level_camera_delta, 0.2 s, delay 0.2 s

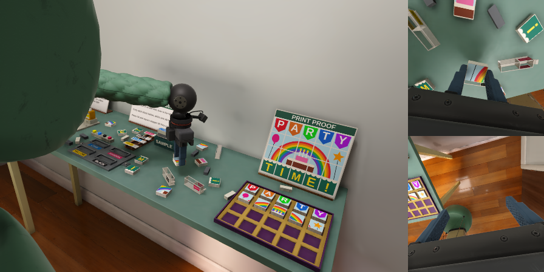R 587 218 391, 0 100 0, 85 0 -53, 110. L -50 447 767, 0 100 0, 41 0 -91, 35. Base. Camera 511, 3 42 91, 100 -7 0

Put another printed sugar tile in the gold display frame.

R500500500 L582502428500473500495 B500500500
